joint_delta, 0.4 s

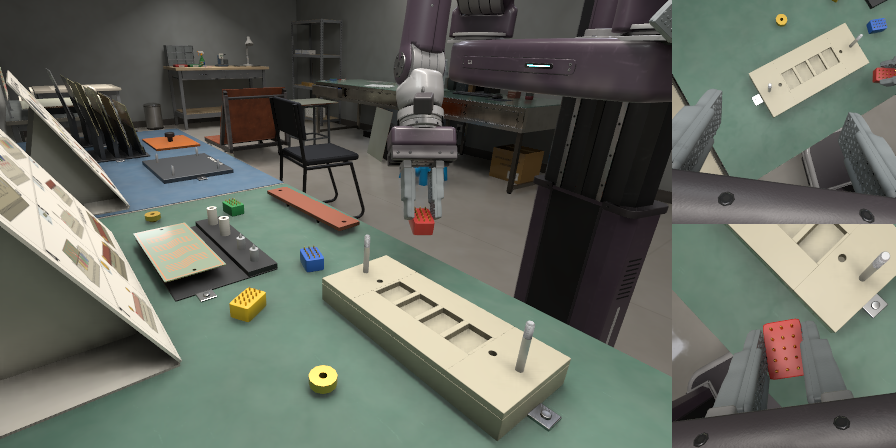R joints -36 29 58 82 132 22 16, 353 104 106, 16 46 -87, 94 -33 0, 29. L joints 63 3 17 128 55 44 48, 300 379 352, 53 -23 -82, -40 -92 -1, 94. Torso joints 877. Base. Camera 678 585 324, -33 -86 -39, -93 36 2

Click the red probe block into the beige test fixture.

R405599339491542330696491 L500499500501500500500500
